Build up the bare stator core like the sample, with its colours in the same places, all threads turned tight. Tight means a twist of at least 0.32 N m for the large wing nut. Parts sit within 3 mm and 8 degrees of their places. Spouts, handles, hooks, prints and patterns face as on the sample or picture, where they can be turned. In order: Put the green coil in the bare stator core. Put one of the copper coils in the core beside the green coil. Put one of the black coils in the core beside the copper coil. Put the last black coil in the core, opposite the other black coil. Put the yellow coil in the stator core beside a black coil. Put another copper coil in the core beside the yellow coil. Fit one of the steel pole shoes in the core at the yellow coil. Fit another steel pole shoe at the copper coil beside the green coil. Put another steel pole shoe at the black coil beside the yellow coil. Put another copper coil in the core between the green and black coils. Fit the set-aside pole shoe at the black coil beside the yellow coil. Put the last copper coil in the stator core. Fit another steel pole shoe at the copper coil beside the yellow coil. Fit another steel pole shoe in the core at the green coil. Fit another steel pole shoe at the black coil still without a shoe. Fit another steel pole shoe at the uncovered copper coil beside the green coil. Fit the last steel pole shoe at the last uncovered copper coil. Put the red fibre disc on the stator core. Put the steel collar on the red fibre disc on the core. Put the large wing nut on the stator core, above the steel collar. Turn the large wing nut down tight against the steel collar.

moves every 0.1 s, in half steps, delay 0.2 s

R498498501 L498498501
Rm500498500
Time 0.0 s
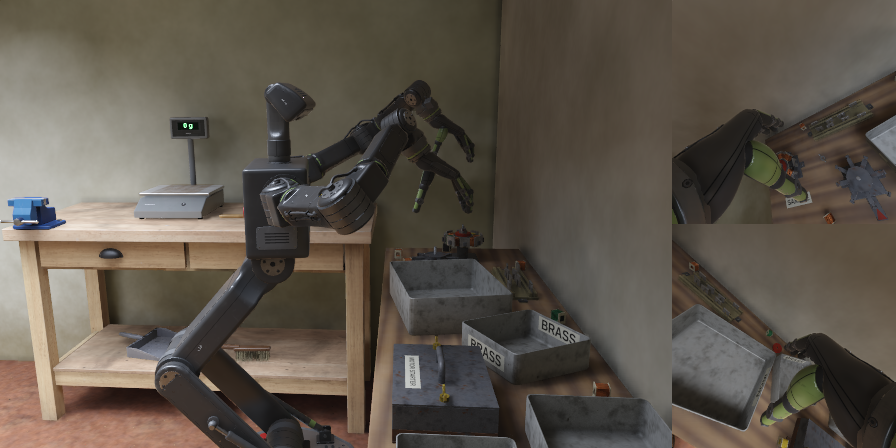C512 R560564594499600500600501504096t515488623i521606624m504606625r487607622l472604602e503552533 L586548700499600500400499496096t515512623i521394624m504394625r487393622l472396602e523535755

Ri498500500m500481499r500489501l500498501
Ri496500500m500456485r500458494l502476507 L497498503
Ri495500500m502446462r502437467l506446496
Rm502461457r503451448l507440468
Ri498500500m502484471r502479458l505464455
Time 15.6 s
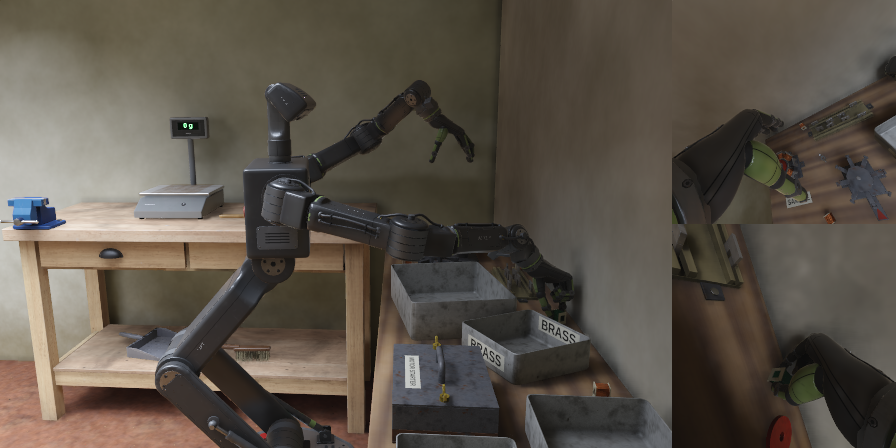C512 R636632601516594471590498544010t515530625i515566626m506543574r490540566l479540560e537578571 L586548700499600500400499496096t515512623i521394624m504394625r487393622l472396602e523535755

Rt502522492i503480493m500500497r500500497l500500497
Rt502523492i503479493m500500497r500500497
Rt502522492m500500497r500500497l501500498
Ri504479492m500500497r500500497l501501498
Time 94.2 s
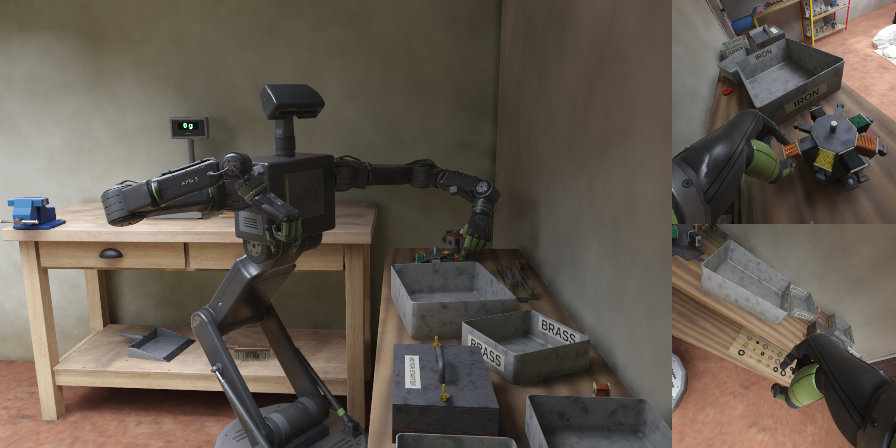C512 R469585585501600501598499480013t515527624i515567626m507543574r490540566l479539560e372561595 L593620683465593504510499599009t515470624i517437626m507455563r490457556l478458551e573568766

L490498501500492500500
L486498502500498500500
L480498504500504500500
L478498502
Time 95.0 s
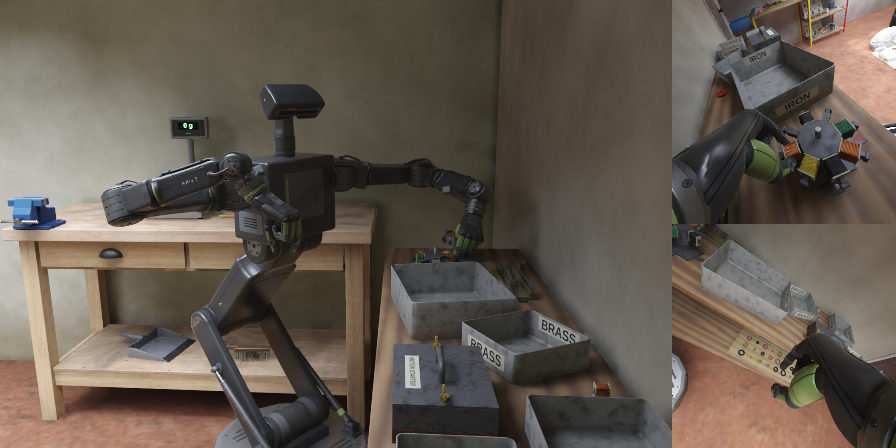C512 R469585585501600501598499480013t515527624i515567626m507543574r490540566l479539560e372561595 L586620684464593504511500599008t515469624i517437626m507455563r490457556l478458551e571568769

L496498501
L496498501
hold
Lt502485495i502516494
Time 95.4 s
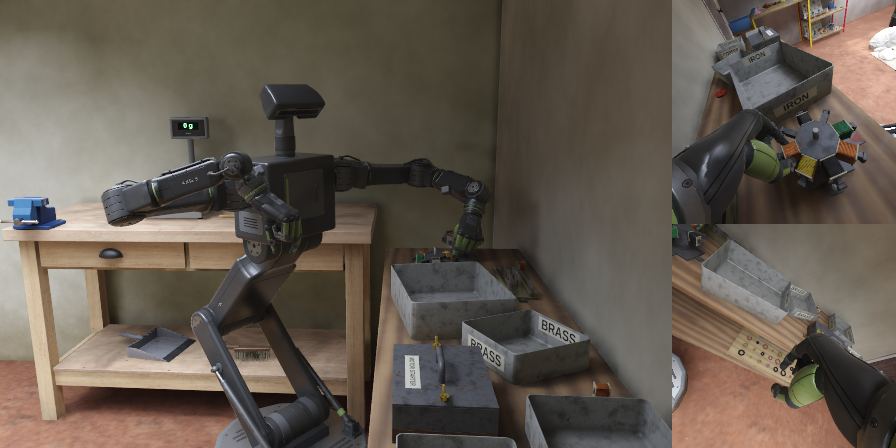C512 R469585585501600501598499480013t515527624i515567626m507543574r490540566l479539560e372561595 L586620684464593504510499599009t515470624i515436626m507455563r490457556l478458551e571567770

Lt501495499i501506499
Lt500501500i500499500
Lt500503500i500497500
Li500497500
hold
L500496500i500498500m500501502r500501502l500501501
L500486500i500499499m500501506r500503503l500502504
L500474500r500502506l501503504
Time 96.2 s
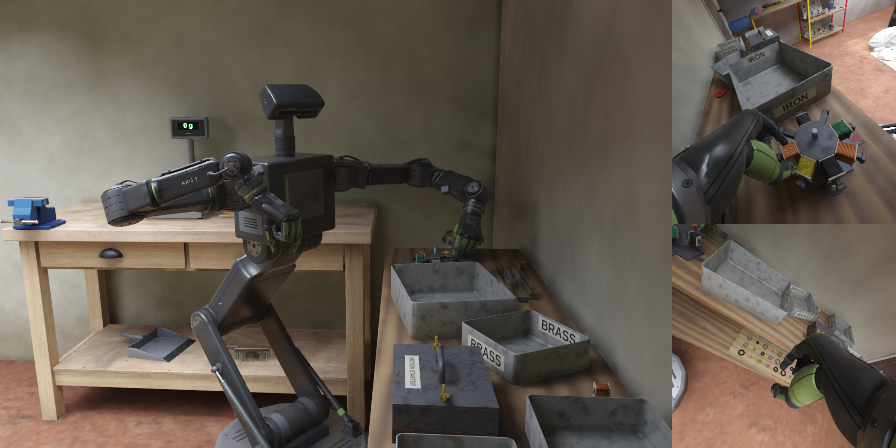C512 R469585585501600501598499480013t515527624i515567626m507543574r490540566l479539560e372561595 L585620684464593504511499599014t515473624i515433626m507455563r490457556l478458551e571567770

L508460491499500496500i500501500m500500506r500501505l501501505
L521452479500500492500t500508500i500493500m500500502
L541462456500500485500m500500502r500500502l500500503e521484458
L560478436498500480500m499500502r500500502e527484438
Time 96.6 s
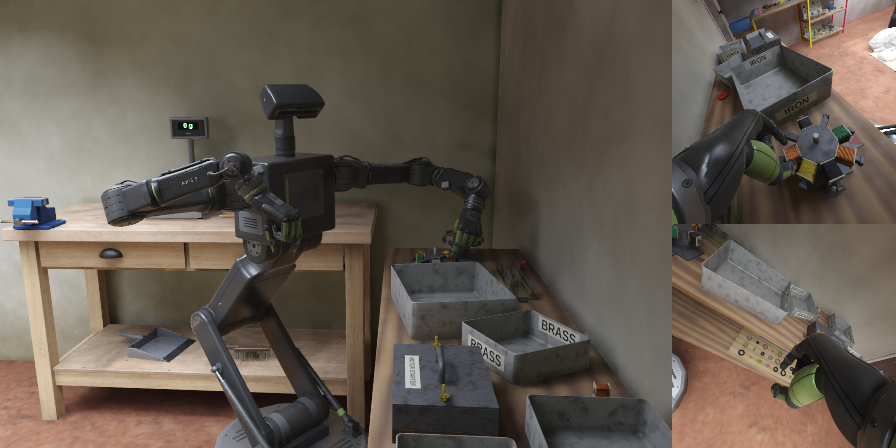C512 R469585585501600501598499480013t515527624i515567626m507543574r490540566l479539560e372561595 L586615683465593504511500599014t515473624i515432625m507457569r490460562l479461556e571566769

L568492427498500478500m499500504r500500502l500500502
L570502427498498478500r500500502
L569510429498498478500
L567520432498498478500
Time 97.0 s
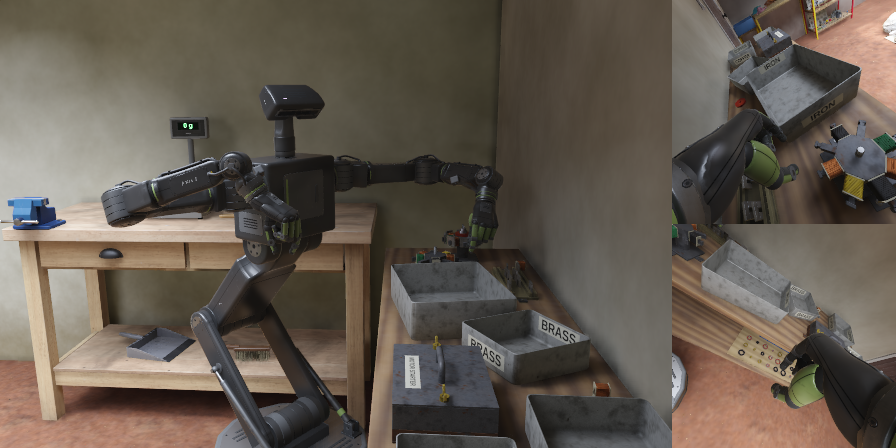C512 R468585585501600501598499480013t515527624i515567626m507543574r490540566l479539560e372561594 L598610671477597503511499599025t515481624i515425625m506457572r490460564l478461559e576564757

L562532435498498478500
L552540445498500480500
L535540464498500486500e499512456
L516532485499500490500
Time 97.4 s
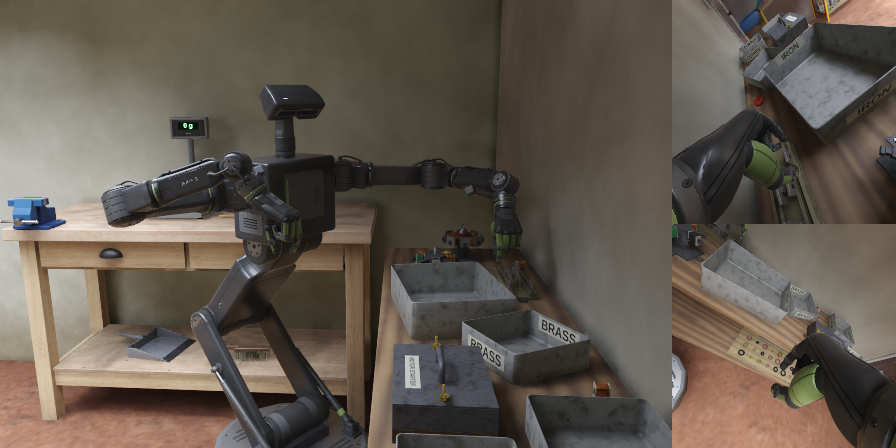C512 R469585585501600501598499480013t515527624i515567626m507543574r490540566l479539560e372561594 L613615655492600502509499600025t515481624i515425625m506457574r490460566l478461559e579566739

L506518498
hold
L499500502
hold
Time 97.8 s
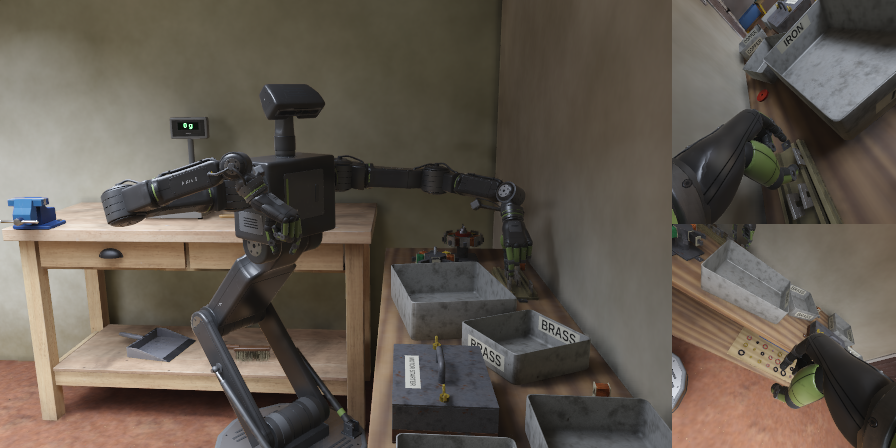C512 R469585585501600501598499480013t515527624i515567626m507543574r490540566l479539560e372561595 L619622650500600501510499600025t515481624i515425625m506457574r490460566l478461559e579568733

hold
hold
L501508502
L501518502499500502500
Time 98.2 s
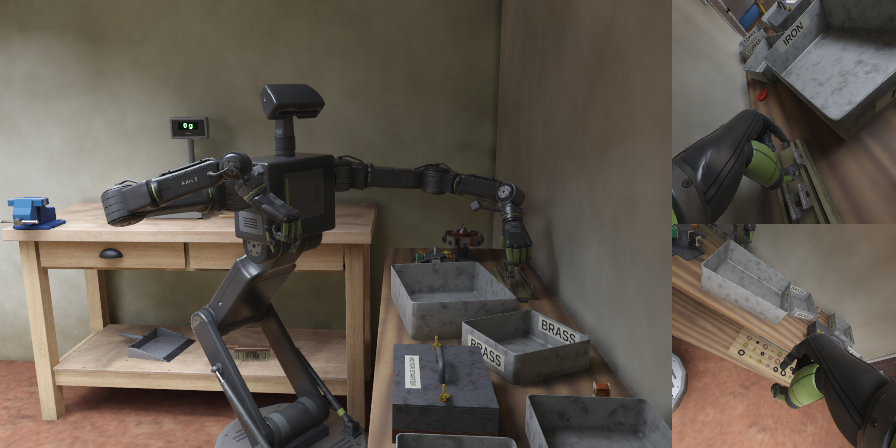C512 R469585585501600501598499480013t515527624i515567626m507543574r490540566l479539560e372561595 L619622650500600501510499600025t515481624i515425625m506457574r490460566l478461559e579568733

L501526502
L501528502
L499524502
L499516502
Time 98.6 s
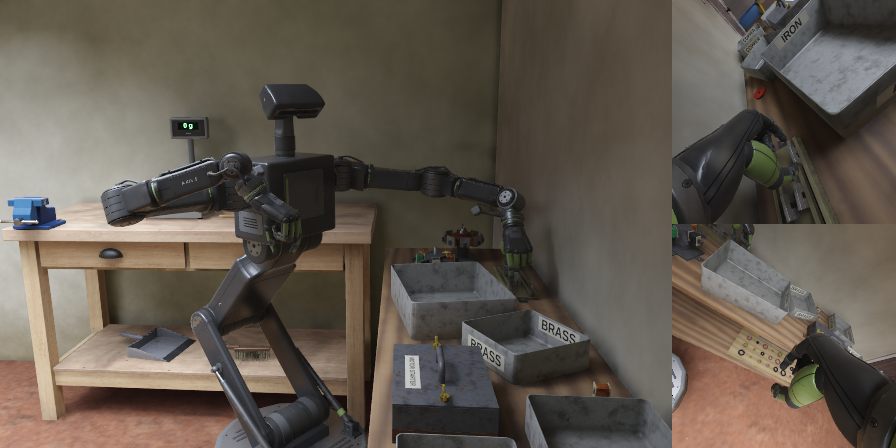C512 R469585585501600501598499480013t515527624i515567626m507543574r490540566l479539560e372561595 L619626650499600501510500600025t515481624i515425625m506457574r490460566l478461559e579570732

L499508502
hold
hold
Lt500496500i500504500
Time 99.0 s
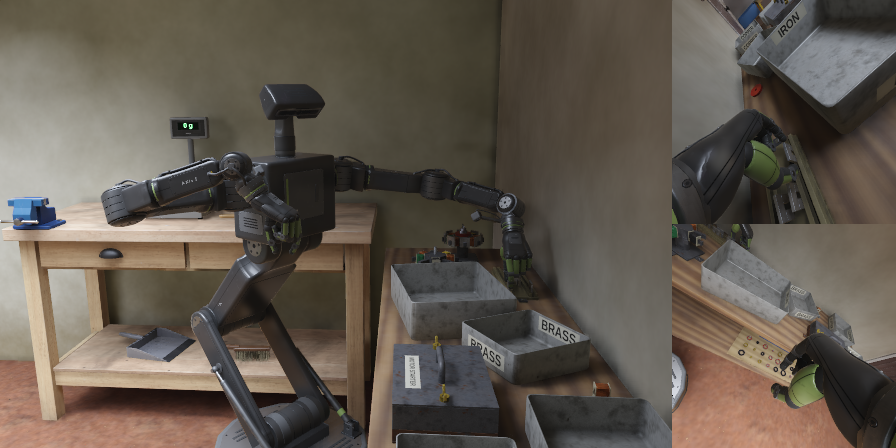C512 R469585585501600501598499480013t515527624i515567626m507543574r490540566l479539560e372561595 L619630650499600501510500600025t515481624i515425625m506457574r490460566l478461559e579572732

hold
Lt500496500i500504500
Lt500497500i500504500
Lt500497500i500504500
Li500504500
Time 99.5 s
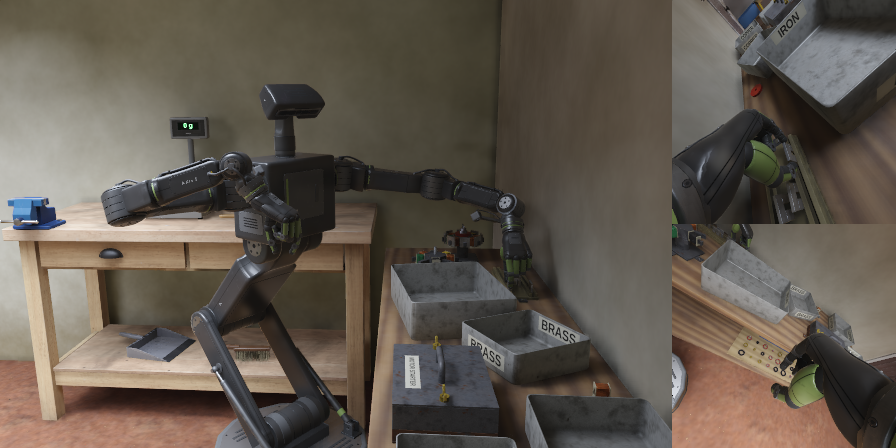C512 R469585585501600501598499480013t515527624i515567626m507543574r490540566l479539560e372561595 L619630650499600501510500600020t515477624i515428625m506457574r490460566l478461559e579572732

Lt500497500i500499500
Lt500498500i500503499
Lt501492499i501510498m500500498r500500498l501500498
Lt501487497i502516496m500500497r500500497
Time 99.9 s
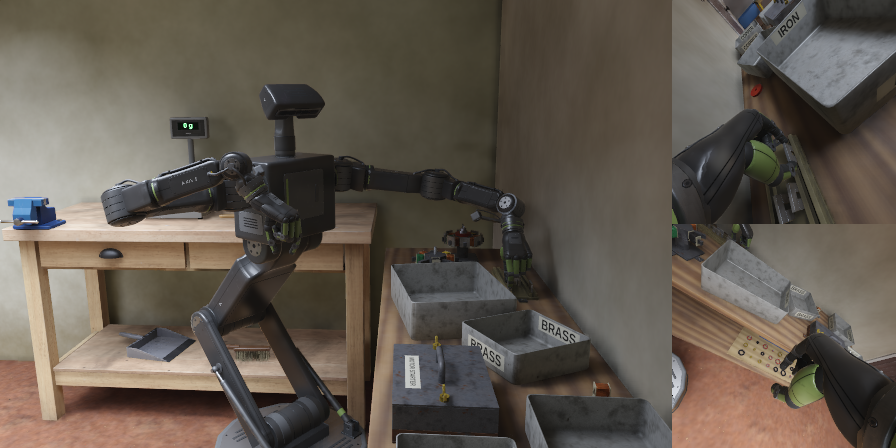C512 R469585585501600501598499480013t515527624i515567626m507543574r490540566l479539560e372561595 L619630650499600501510500600017t515476624i516431625m506457574r490460566l478461559e579572732

Lt501486496m500500497r500500497l501499497
Lt501485496i501515496m501500497r500500497
Lm501500497r500500497l501500498
Lm500500497r500500497l500500498
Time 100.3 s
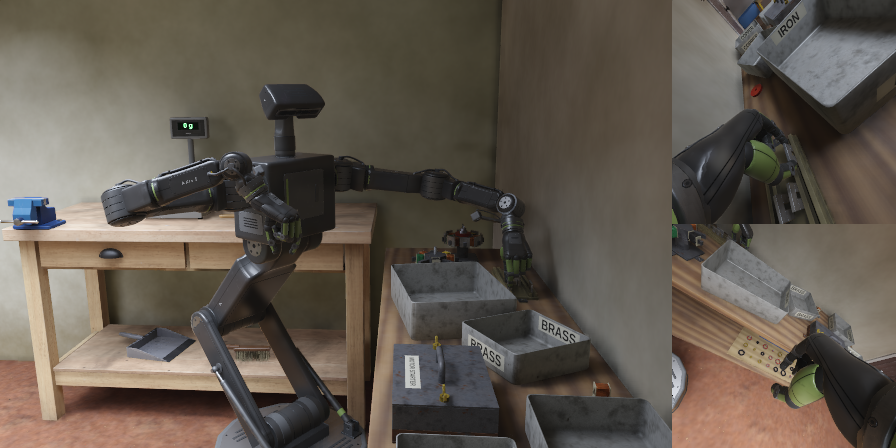C512 R469585585501600501598499480013t515527624i515567626m507543574r490540566l479539560e372561595 L619630650499600501510500600015t515474624i516432625m506457571r490460563l479460557e579572732

Lm500500497r500500497l500500498
L498496501
L498486501m500500497r500499497l500499498
L499472502
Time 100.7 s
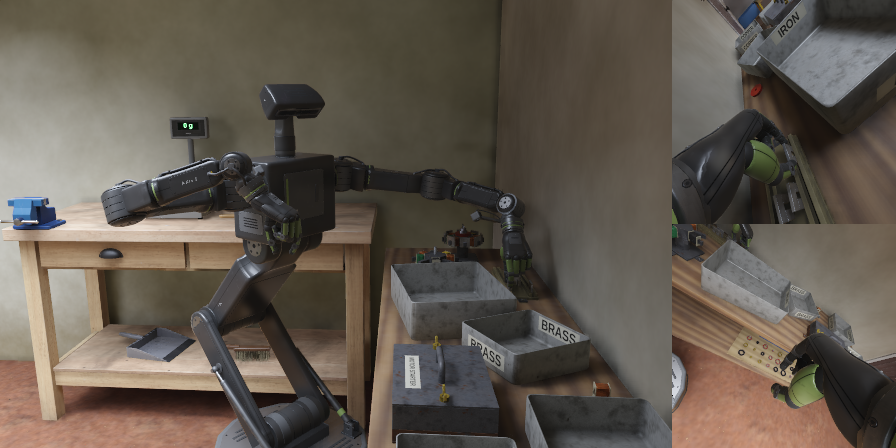C512 R469585585501600501598499480013t515527624i515567626m507543574r490540566l479539560e372561595 L619630650499600501510500600014t515474624i515433625m507457567r490460560l479460554e579572732

L498452507501498502500
L491438513501492504500m500499498r500499499l500499498
L479434534500482508500e500464554
L464438555500474513500e496462583
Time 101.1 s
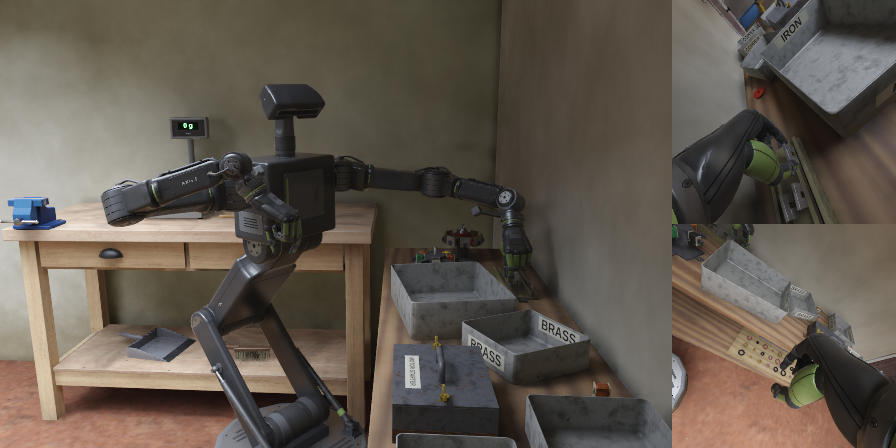C512 R469585585501600501598499480013t515527624i515567626m507543574r490540566l479539560e372561595 L619625650498600501509499600014t515474624i515433625m507457564r490459557l478459552e579570733

L456448570498470515500t500485496m500499499r499498499
L453462573498468515500
L453470573498468515500
L452478571496470516500
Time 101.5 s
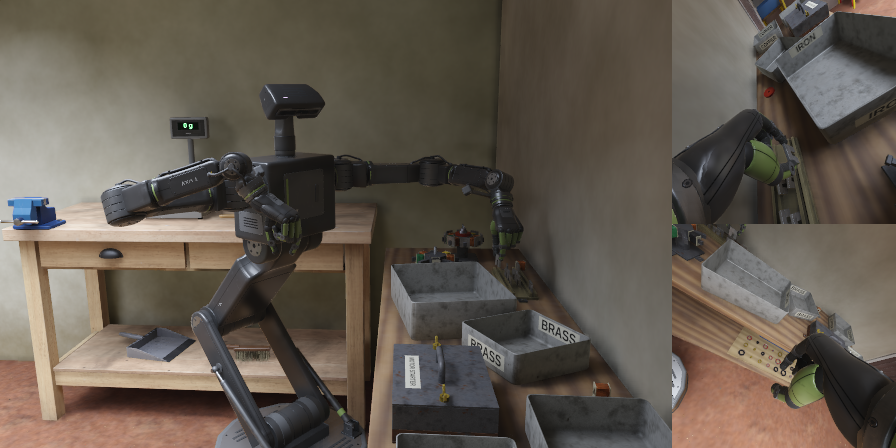C512 R468585585501600501598499480013t515527624i515567626m507543574r490540566l479539560e372561595 L612612660491600500491499600015t515474624i515433625m507455563r490458556l478458551e578563749

L451484573496470516500
L451486573496468514500
L453492573494468514500
L453500573492468515500
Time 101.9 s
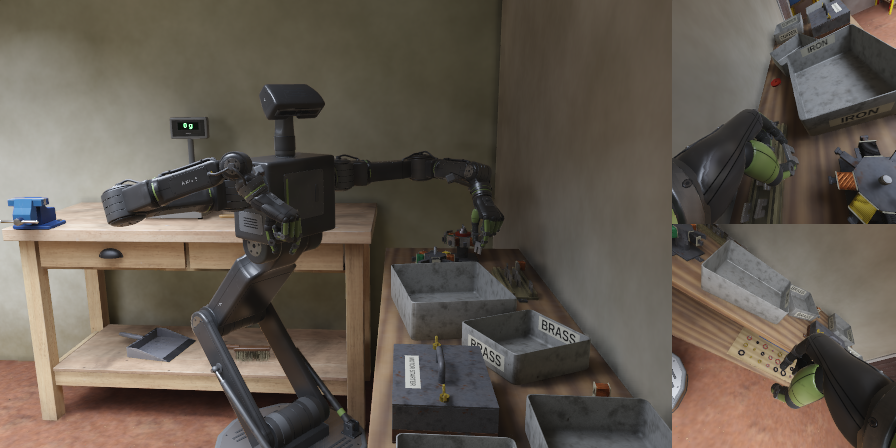C512 R469585585501600501598499480013t515527624i515567626m507543574r490540566l479539560e372561595 L601607676481598494468499595015t514474624i515432625m507455562r490457556l478458551e571562770

L456508570492470515500
L460514560493472512500
L471520542497480509500
L484522524497488505500
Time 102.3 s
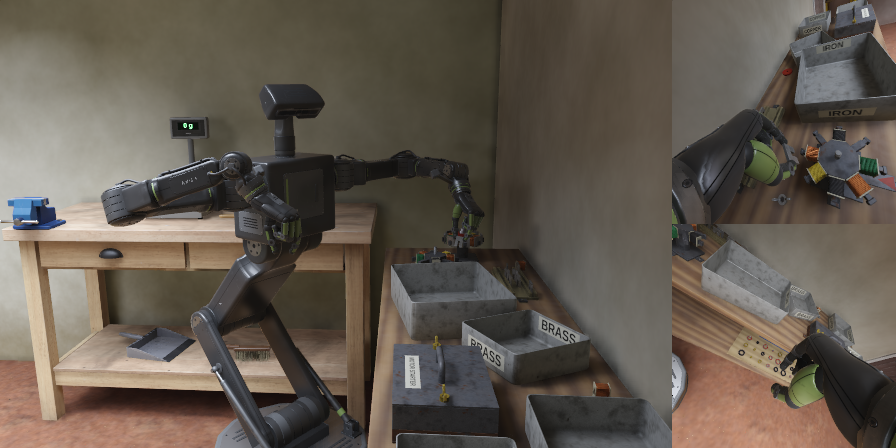C512 R469585586501600501598499480013t515527624i515567626m507543574r490540566l479539560e372561594 L592606690475595484448500585015t514474624i515432625m507455562r490457556l478458551e558562788

L496512507499494502500
L500504500
hold
hold
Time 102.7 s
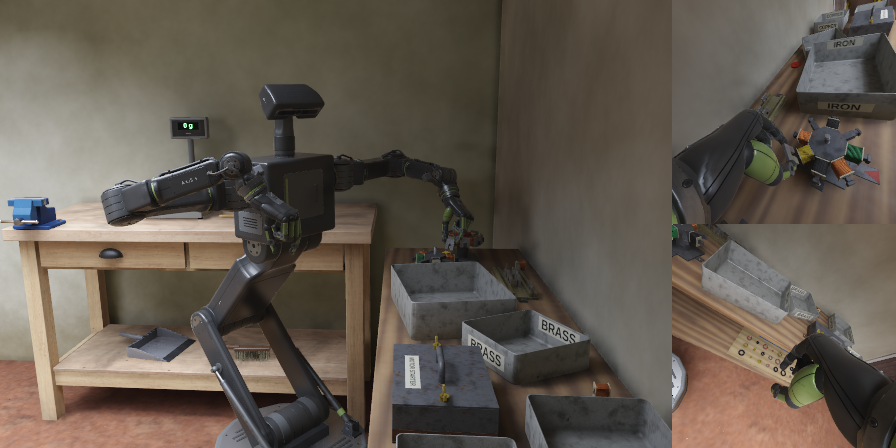C512 R468585586501600501598499480013t515527624i515567626m507543574r490540566l479539560e372561595 L587610698472593477437500577015t514474624i515432625m507455562r490457556l478458551e551562795

L500498500
hold
L500500500
L499504498499500502500
L499506496499500504500
L499508496
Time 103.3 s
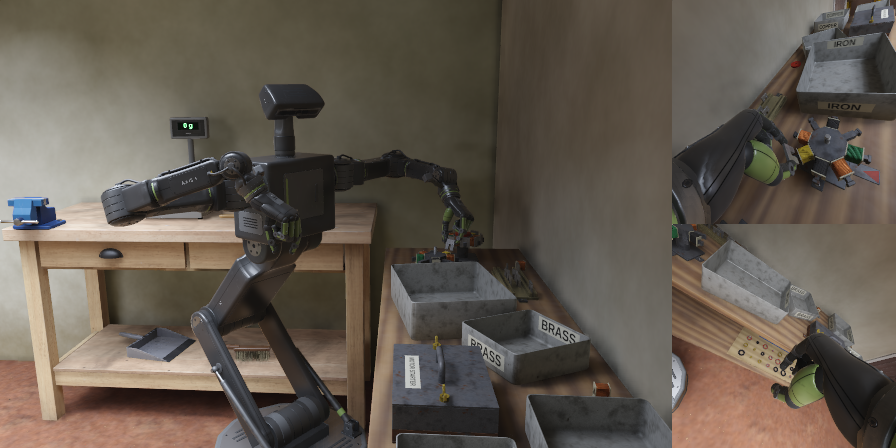C512 R468585586501600501598499480013t515527624i515567626m507543574r490540566l479539560e372561595 L587611698472593478437499577015t514474624i515432625m507455562r490457556l478458551e551562795

L499508498501498502500
L500506500
hold
L502502501
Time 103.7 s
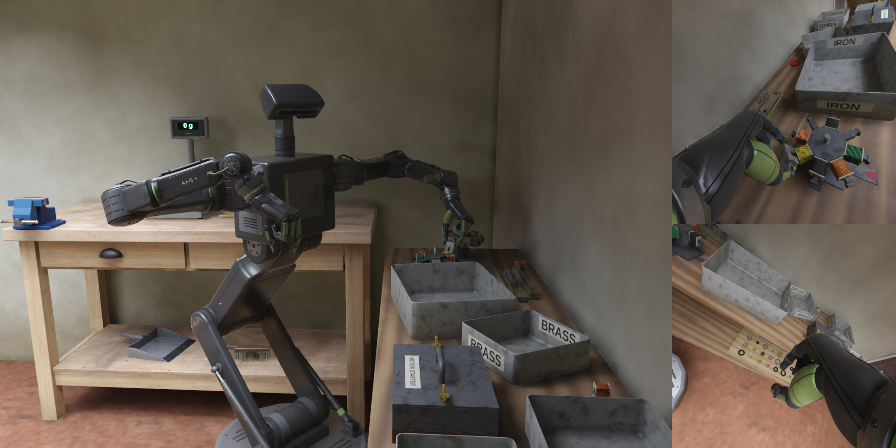C512 R468585586501600501598499480013t515527624i515567626m507543574r490540566l479539560e372561595 L587613697470593477436498577015t514474624i515432625m507455562r490457556l478458551e551562794

L500502500503500495500
L494502495511500486500
L489500491517500480500
L486500489520500477500
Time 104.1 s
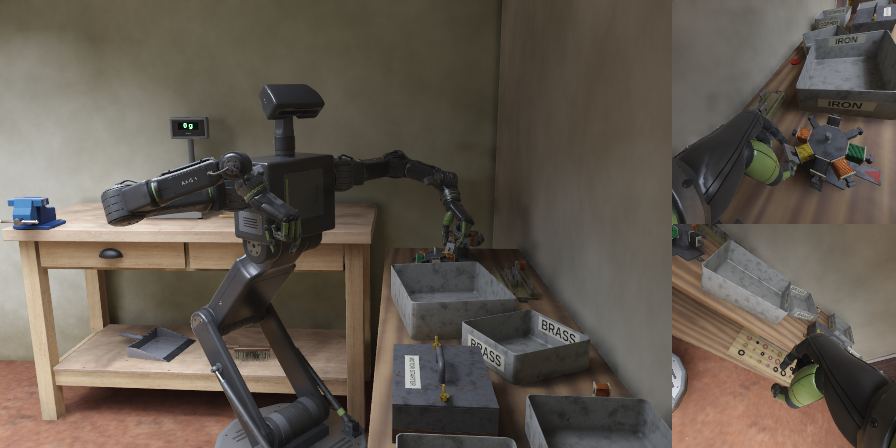C512 R468585586501600501598499480013t515527624i515567626m507543574r490540566l479539560e372561595 L587614697470593477436498577015t514474624i515432625m507455562r490457556l478458551e551562794

L488502489524502474500
L488504489524502474500
L491504492517500480500
L497504497509500489500
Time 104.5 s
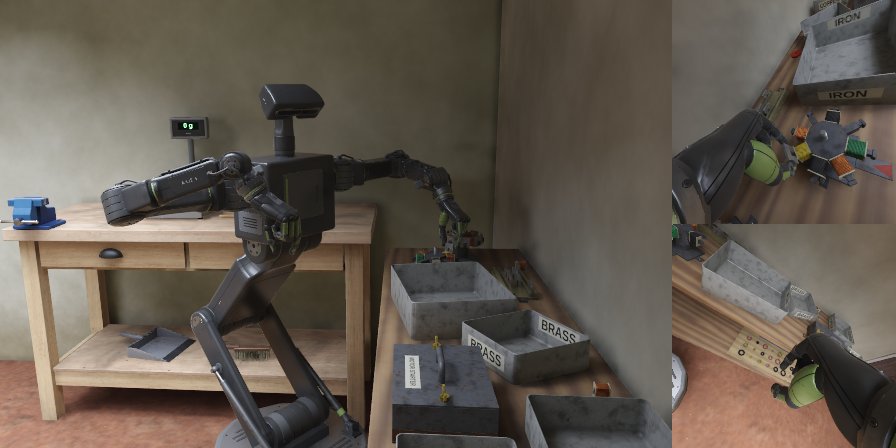C512 R468585586501600501598499480013t515527624i515567626m507543574r490540566l479539560e372561595 L585614696488599492436498577015t514474624i515433625m507455562r490457556l478458551e554562792

L500504500503500497500
hold
hold
L500508500t503478493i504521493m500500501
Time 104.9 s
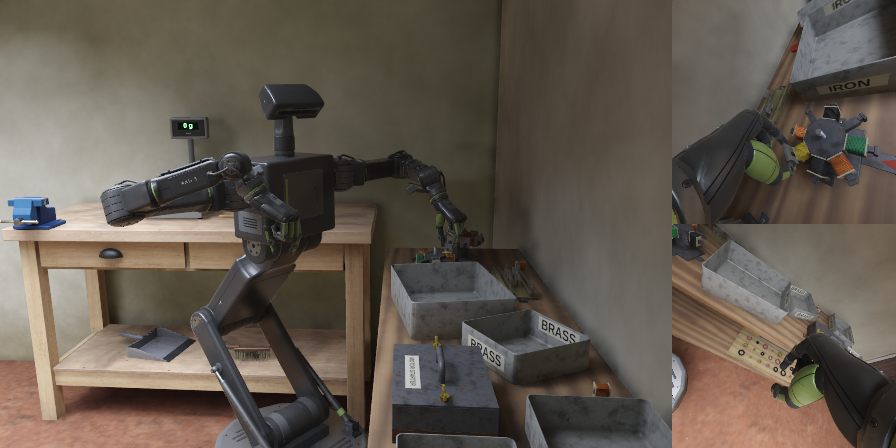C512 R468585586501600501598499480013t515527624i515567626m507543574r490540566l479539560e372561595 L584614695498600500436499577015t514474624i515433625m507455562r490457556l478458551e557563790

L500510500t503475492i504523492
hold
hold
hold
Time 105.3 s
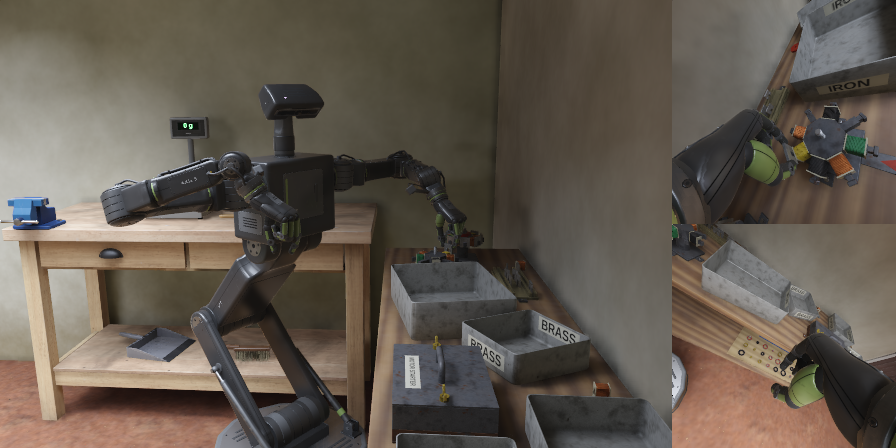C512 R468585586501600501598499480013t515527624i515567626m507543574r490540566l479539560e372561595 L584614695498600499436499577015t515474624i515433625m507455563r490457556l478458551e557563790

L502518501t503477493i504522493
L502526501
L501528502t503478493i503521493
L501526502i501520494
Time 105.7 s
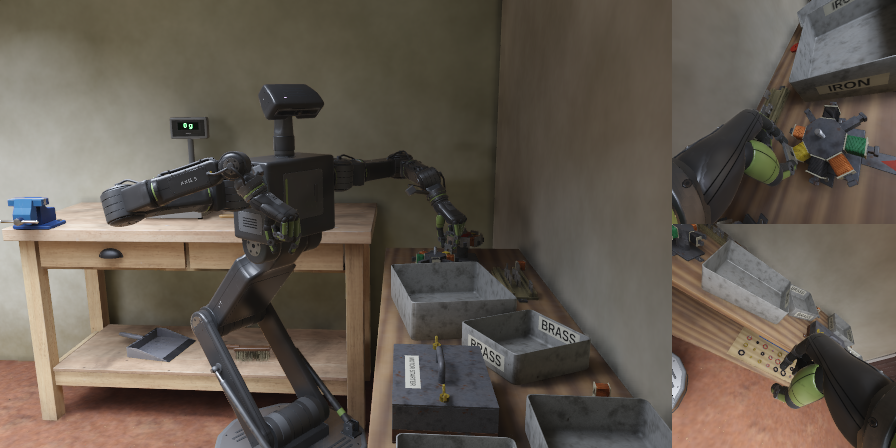C512 R468585586501600501598499480013t515527624i515567626m507543574r490540566l479539560e372561595 L585615695498600499436499577015t515474624i516433625m507455563r490457556l478458551e557563790

L501522502t502479494
hold
hold
hold
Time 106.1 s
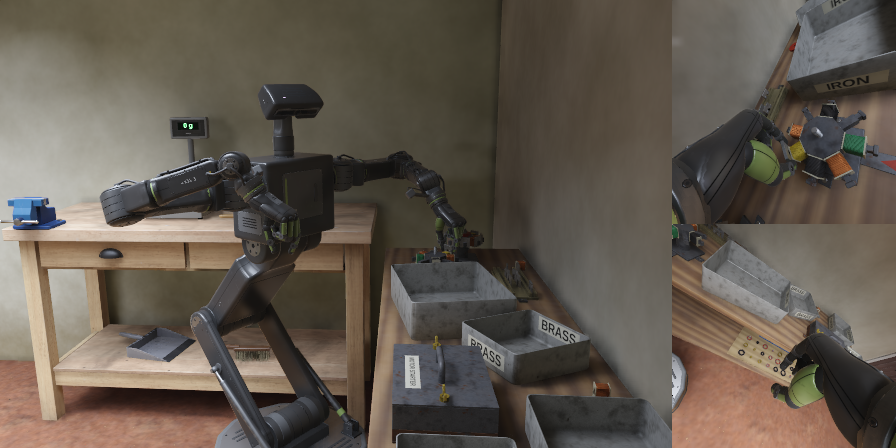C512 R468585586502600501598499480013t515527624i515567626m507543574r490540566l479539560e372561595 L584617695498600499436500577015t515474624i515433625m507455563r490457556l478458551e557563789

L504516507
L505514509
hold
hold
hold
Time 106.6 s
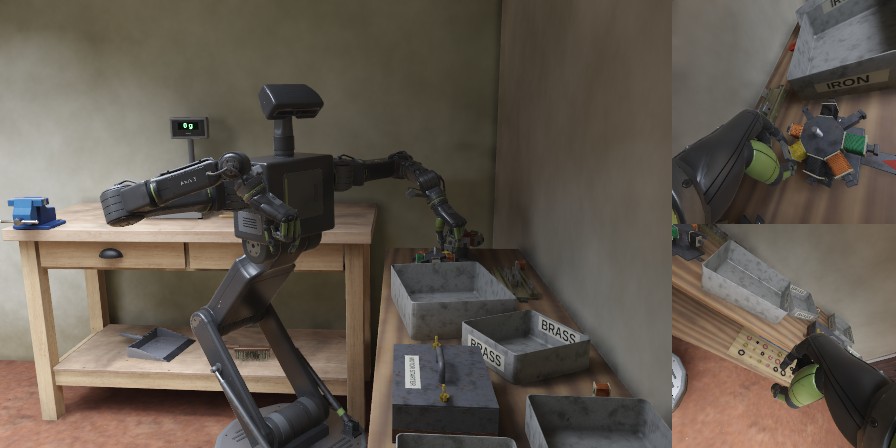C512 R468585585502600501598499480013t515527624i515567626m507543574r490540566l479539560e372561595 L584617695498600499436500577015t516474624i515433625m507455563r490457556l478458551e557563790

L506512505t502476493i504522493
Lt502476492i504523492
L506512505t501475492
hold
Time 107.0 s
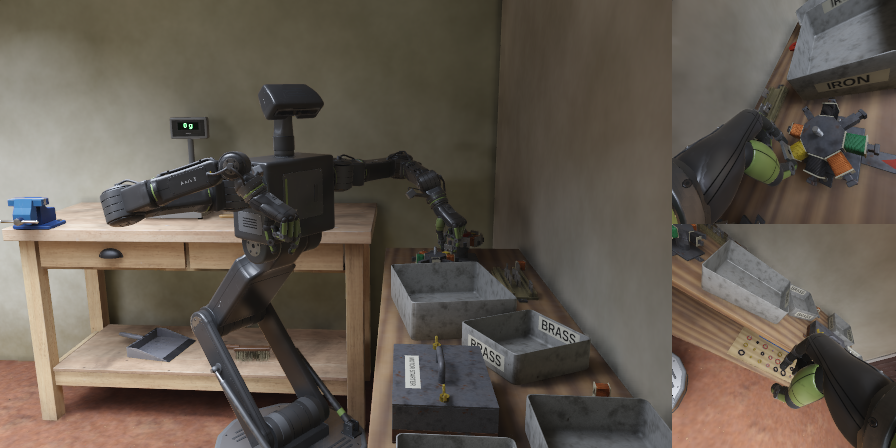C512 R468585585502600501598499480013t515527624i515567626m507543574r490540566l479539560e372561595 L585617695498600499436500577015t516474624i515433625m507455563r490457556l478458551e557563790

hold
L505514503t501471489i504527490
L506516505t502464485i505533486
L506518505t503463484i505534485
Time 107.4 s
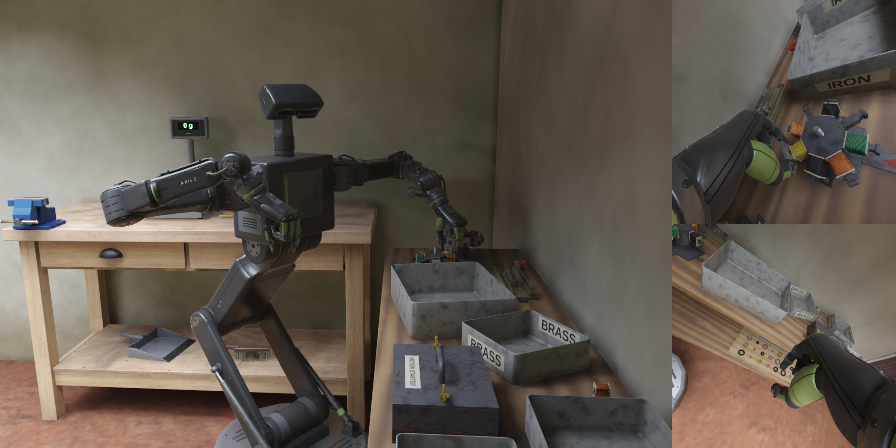C512 R468585586502600501598499480013t515527624i515567626m507543574r490540566l479539560e372561595 L585617695498600499436499577015t516474624i516433625m507455563r490457556l478458551e557563790

L506520505i504535484
hold
hold
L502508501
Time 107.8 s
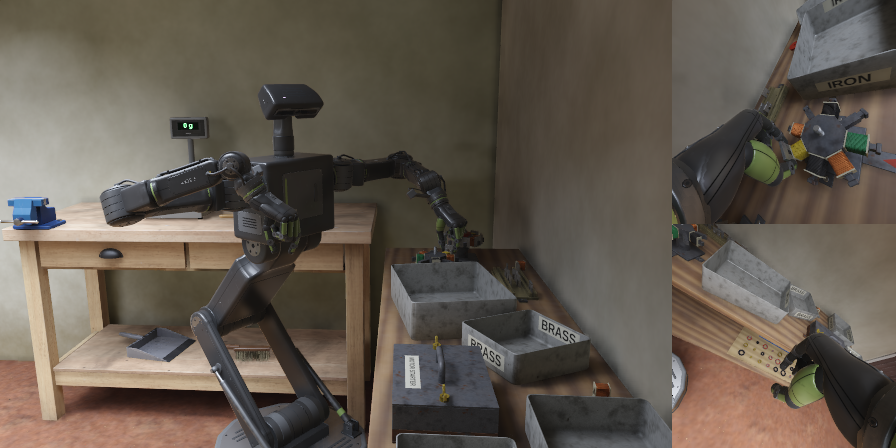C512 R468585586502600501598499480013t515527624i515567626m507543574r490540566l479539560e372561595 L585617695498600499436500577014t516473624i515433625m507455563r490457556l478458551e557563790

L500498500t502471490i504527490
L500498500t500490498i501510498
L500498500t500501500i499499500
Lt500503500i498497500
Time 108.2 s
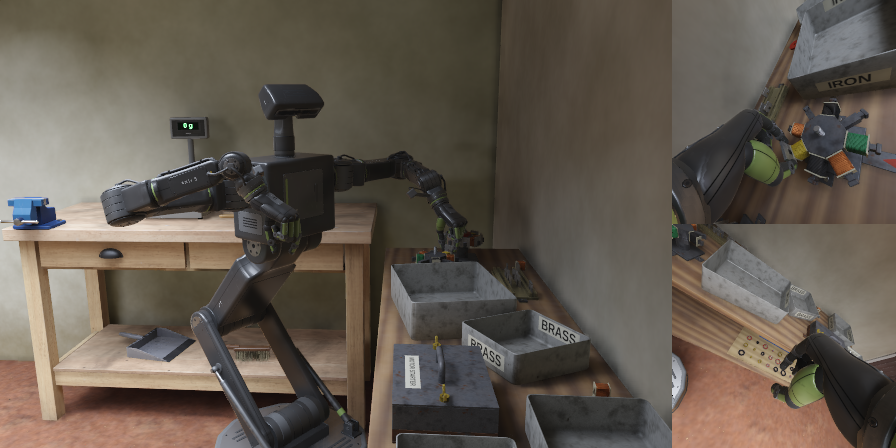C512 R468585586501600501598499480013t515527624i515567626m507543574r490540566l479539560e372561594 L585617695498600500436499577014t516473624i517433625m507455563r490457556l478458551e557563790

Lt500504500i499496500
Li500498500
Lt500503500m500501502r500501501l500501501
Lm500501505r500501502
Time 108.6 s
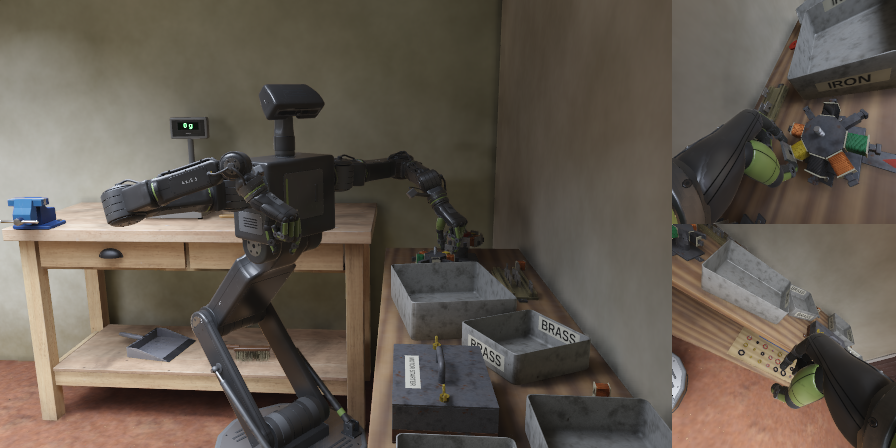C512 R468585585501600501598499480013t515527624i515567626m507543574r490540566l479539560e372561595 L585617695497600500436499577020t516477624i515430625m507455563r490457556l478458551e557563789

Li500499500m500502507r500502506l501502505
Lm500501507r500501504l501501504
L499496498m500500505r500501506l501501506
L498486499i499499500m500500503r500501505
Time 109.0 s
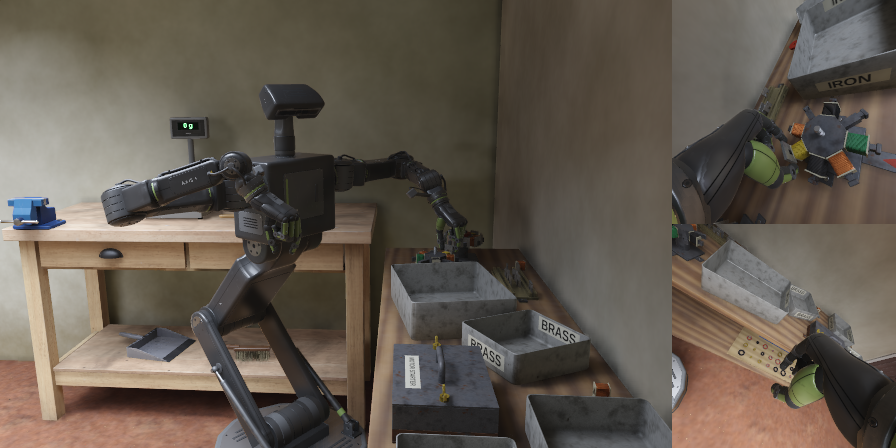C512 R468585586501600501598499480013t515527624i515567626m507543574r490540566l479539560e372561595 L585617695497600500436498577022t516480624i516428625m507457569r490459560l478460554e557563789

L498474499m500500502l501501503
L498462499
L498458499499502498500t499495500i500506500r500500501l500500501
L498474501t500489500i501512500
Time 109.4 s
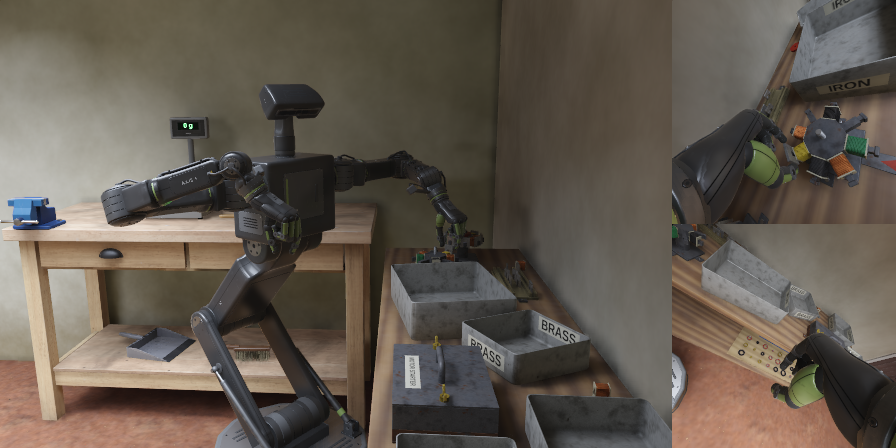C512 R468585586501600501598499480013t515527624i515567626m507543574r490540566l479539560e372561595 L585613695497600500436498577023t516480624i515427625m507457574r490460565l479461559e557563789

L499492504501500498500t500489500i501512500
L499498504503500497500t500490500i500505500
L501500502501500498500t500498500i500504500
Lt500498500
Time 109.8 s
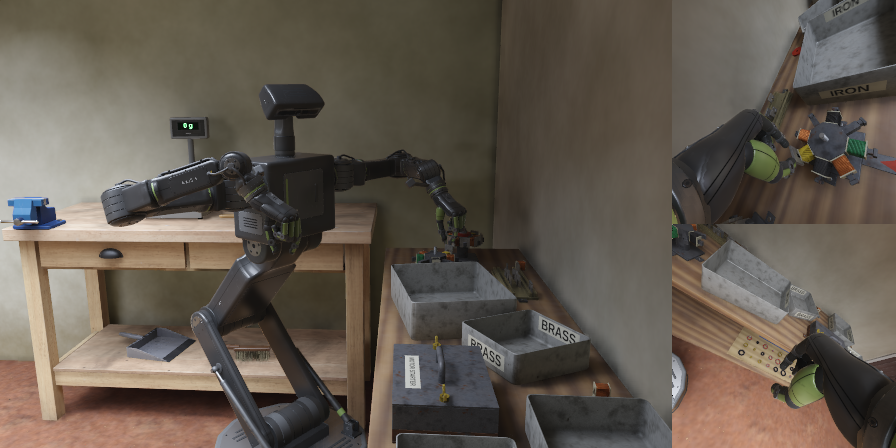C512 R468585586501600501598499480013t515527624i515567626m507543574r490540566l479539560e372561595 L584608695499600500436499577007t515469624i516438626m507457574r490460566l478461560e556562790

L500500500t500498499i501505499
Lt500497500i501505500
L499502498t500497500
L499506498i500504501
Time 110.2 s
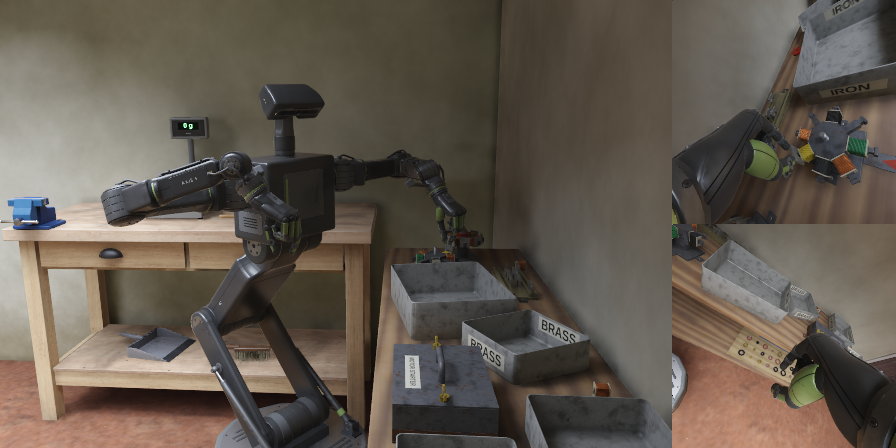C512 R468585586501600501598499480013t515527624i515567626m507543574r490540566l479539560e372561595 L584609695500600500437500577001t515466624i516443625m507457574r490460566l478461560e556562790

L499508498t499497501i500505500
L502508499t499497500
Lt500496500
L500502500t500495500
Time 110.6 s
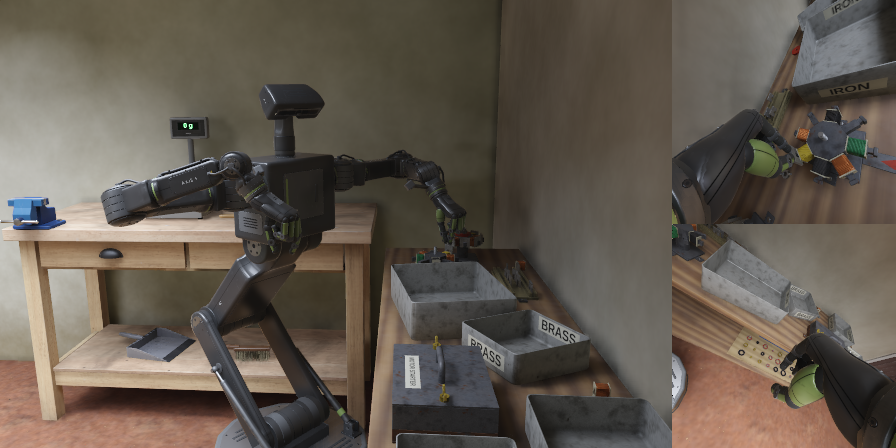C512 R468585586501600501598499480013t515527624i515567626m507543574r490540566l479539560e372561595 L584610695500600500437500577000t515463625i516447626m507457574r490460566l478461560e557562790

L500504500t501487495i502513495m500500499r500500499l500500499
L500508500t501493498i501507498m500500497r500500497l501500497
L501512502t500497499i500501500
L503518503m500500498l500499498
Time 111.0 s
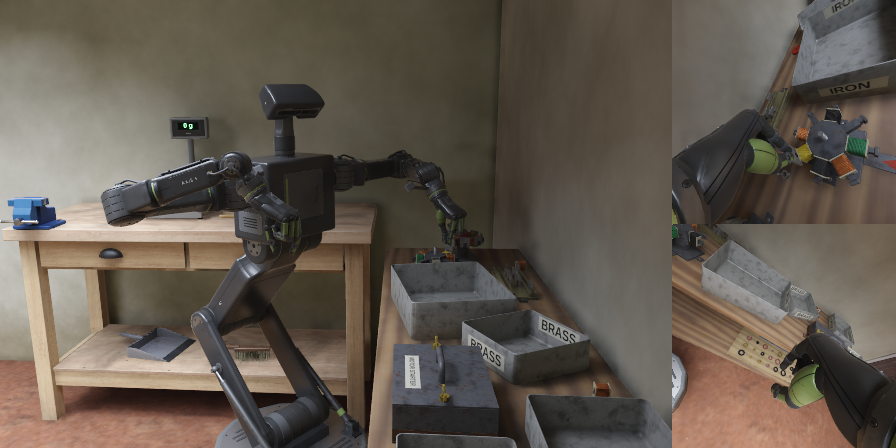C512 R468585586501600501598499480013t515527624i515567626m507543574r490540566l479539560e372561595 L584611695500600500437500577000t515461625i517451625m507457573r490460565l478461559e557562790

L503522503t501488496i501508497
L505524503t503475490i504519491m500500499r500499499
Lt502483495i502510496m500500498r500499498l501500499
Lt502482494i502510496
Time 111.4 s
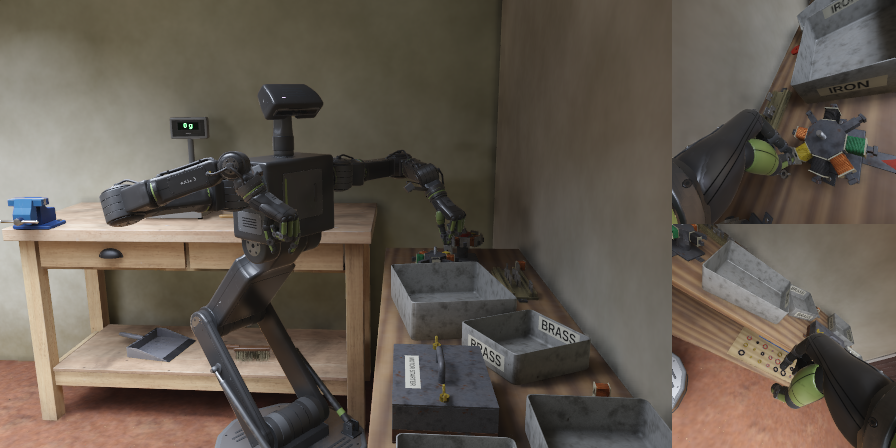C512 R468585586502600501598499480013t515527624i515567626m507543574r490540566l479539560e372561595 L584612695500600500437501577000t514462625i517453624m507457571r490460563l478460556e556562790

Lt503481493i502511495
Lt501492498i499501500
L507522502t501490497i499502499m500500501r500500501l500500501
L511522501i500503499m500500502
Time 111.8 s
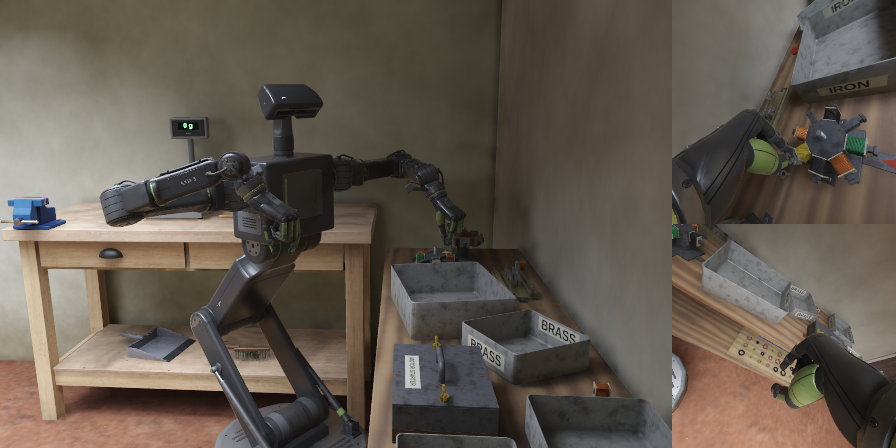C512 R468585586502600501598499480013t515527624i515567626m507543574r490540566l479539560e372561594 L584612695500600500437501577000t515462625i518454624m507457569r490459561l479460556e556562790

L513526500t501490498i500501500r500500502l500500502
L513530500t501487496i500503499
L513534502t501493499i499495502
L511534503m500500502r500501501
